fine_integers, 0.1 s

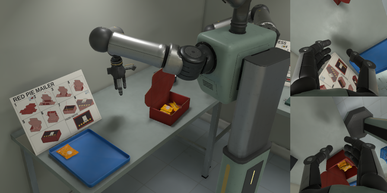R 419 -256 134, -13 10 -99, -97 21 15, 30, tips 0 -25 145, 23 23 147, 0 23 146, -23 23 147. L 521 273 207, -4 -10 -99, -86 50 -2, 41, tips 0 30 145, 23 -28 146, 0 -29 146, -23 -29 147. Base. Camera -718 1028 1051, 69 -51 -52, -58 -81 2
41877,-25619,13392,19344,-24128,-2508,3009,0,-2513,14504,2303,2313,14671,0,2267,14646,-2303,2286,14692,52110,27252,20737,15227,-26490,1113,4143,0,3046,14482,2303,-2844,14635,0,-2866,14649,-2303,-2876,14662,0,0,0

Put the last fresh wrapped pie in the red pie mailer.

41866,-25624,13382,19337,-24120,-2510,3012,0,-2568,14516,2303,2317,14675,0,2289,14682,-2303,2238,14649,51340,33301,18952,16969,-25190,771,4187,0,3103,14504,2303,-2873,14640,0,-2869,14640,-2303,-2907,14669,9,3,2
